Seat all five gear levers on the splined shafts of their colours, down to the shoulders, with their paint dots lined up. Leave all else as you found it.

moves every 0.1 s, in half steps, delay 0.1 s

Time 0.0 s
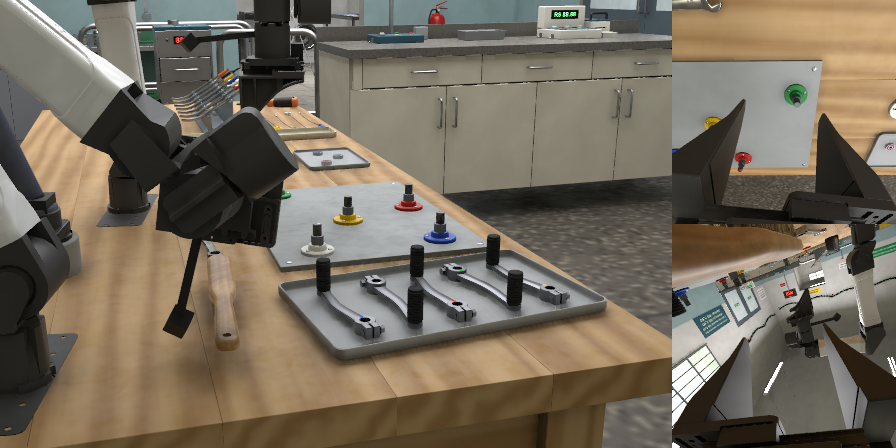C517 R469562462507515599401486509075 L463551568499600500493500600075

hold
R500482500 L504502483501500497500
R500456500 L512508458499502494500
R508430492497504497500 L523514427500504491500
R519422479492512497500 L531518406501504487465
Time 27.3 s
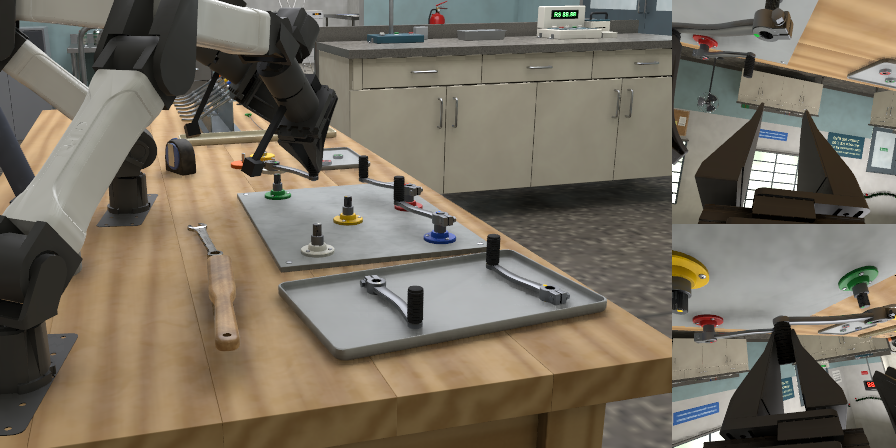C517 R490565558535569563414498551016 L476554585579556523471502596040

R512484512510504498500
R520492511512506497500
R516492513
R510494509
R505496502504502498500
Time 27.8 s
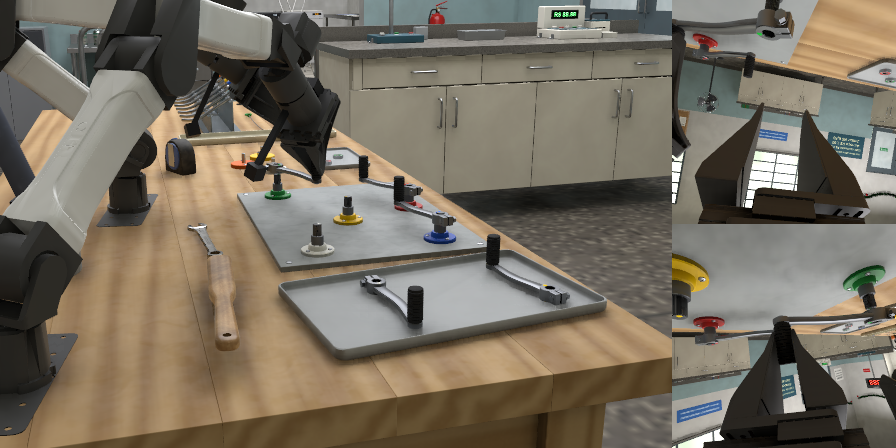C517 R492567558537568563415497552016 L476554585579556523471502596040

R504506494497502499500
R506506493497502499500
R506504493497502499500
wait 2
R497530484487500501500
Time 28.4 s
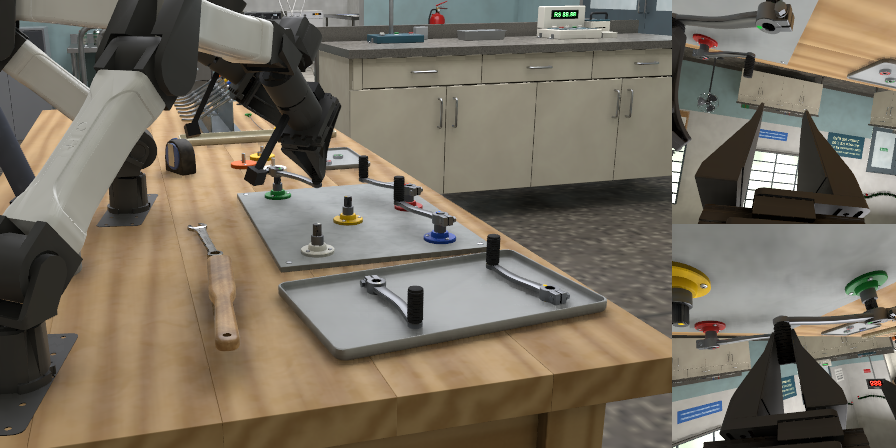C517 R492568558537568563415497552016 L476554585579556523471502596040

R493556473478500501500
R494574455470500502500
R492582440466500502500
R489596435459498505500
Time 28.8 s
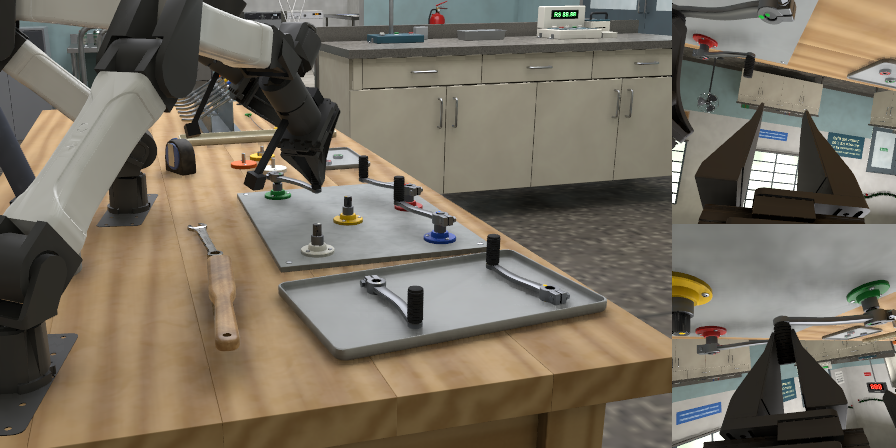C517 R491572558537570561415499552016 L476554585579556523471502596040

R489602429455500506500
hold
R489596429459500505500
R489594430460498504500
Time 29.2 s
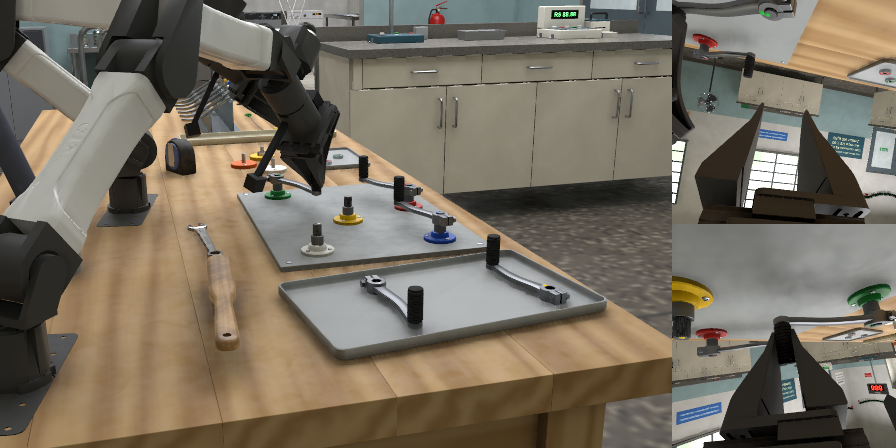C517 R490572558537570561415499552016 L476554585579556523471502596040

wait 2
R489570448467500505500
R493544464479500502500
R494520481489500500500
R501500493497500499524
R502496495498500501500
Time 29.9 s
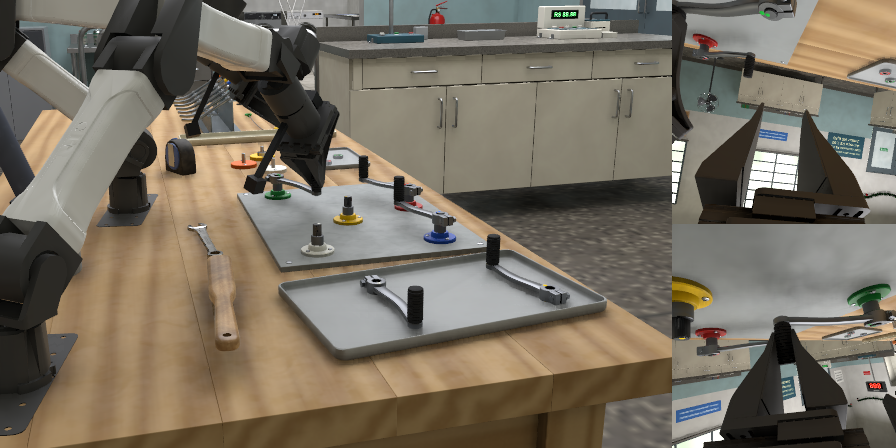C517 R491571558537569562415499552025 L476554585579556523471502596040

R497496497
hold
R503486501
R503468503
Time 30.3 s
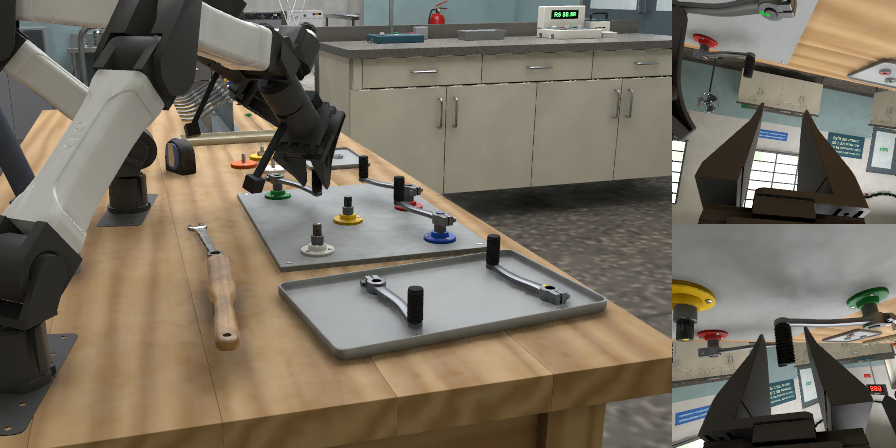C517 R491571558537570562415499552040 L476554585579556523471502596040

R503450501502502499500
R510438483500514500500
R515448459497526503494
R518468440495536504500
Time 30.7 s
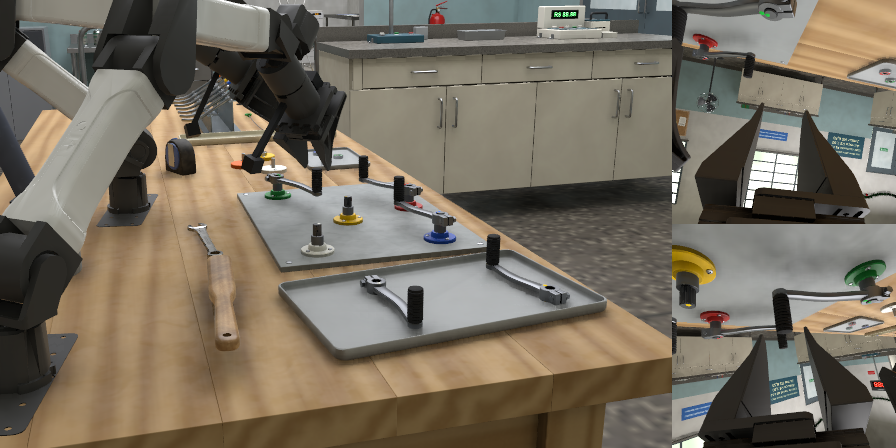C517 R492562555541570558419499558034 L476554585579556523471502596040

R522482434495542504500
R520492430495544504500
R521496428496544506500
R521500428498544505500
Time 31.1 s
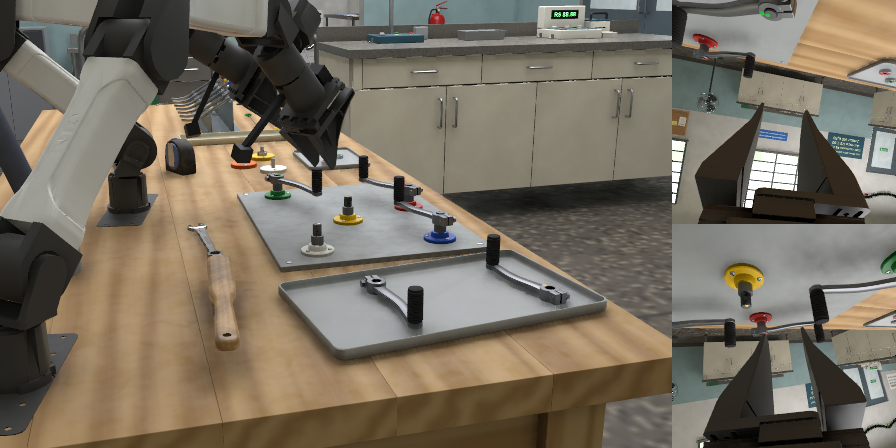C517 R496561542552574543437499578034 L476554585579556523471502596040

R519502428498544505500
R519506428497542508500
R517506427497542508500
R518506427499544507500
